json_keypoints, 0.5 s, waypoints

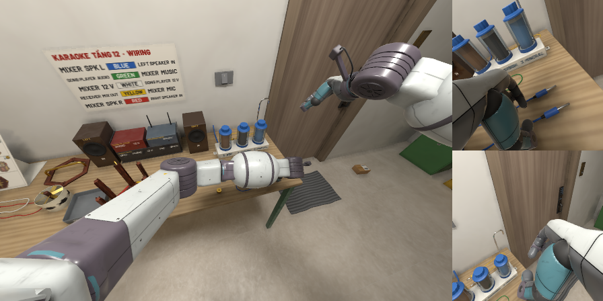R 643 -298 463, 36 44 -82, 77 -64 0, 15, tips 24 34 133, 26 82 135, 8 55 93. L 628 -261 38, 4 -9 -100, -90 -44 1, 14, tips 24 -34 133, 26 -83 135, 9 -54 93. Base. Head 0 45. Camera 120 0 744, 71 0 -71, 0 -100 0
{"right": {"points": [599.6, -350.2, 561.6, 630.0, -286.7, 462.8, 656.6, -308.9, 462.8], "thumb": [24.3, 33.5, 133.5], "index": [25.9, 82.4, 135.2], "middle": [8.4, 54.6, 92.8]}, "left": {"points": [623.9, -250.2, 157.9, 612.8, -268.3, 38.5, 643.4, -253.4, 38.3], "thumb": [23.8, -33.9, 133.2], "index": [25.6, -82.5, 135.0], "middle": [8.8, -54.2, 93.0]}, "base": [0.0, 0.0, 0.000], "head": [-0.001, 0.784]}

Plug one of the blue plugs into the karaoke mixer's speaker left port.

{"right": {"points": [599.5, -350.1, 561.8, 629.8, -286.6, 463.0, 656.5, -308.8, 463.0], "index": [26.0, 82.5, 135.2], "middle": [8.4, 54.7, 93.2]}, "left": {"points": [641.2, -281.3, 122.8, 630.8, -299.3, 3.4, 661.4, -284.7, 3.3], "thumb": [23.7, -33.8, 133.2], "index": [25.2, -82.5, 134.9], "middle": [8.5, -54.2, 92.4]}, "base": [0.2, 0.1, 0.000], "head": [-0.002, 0.784]}
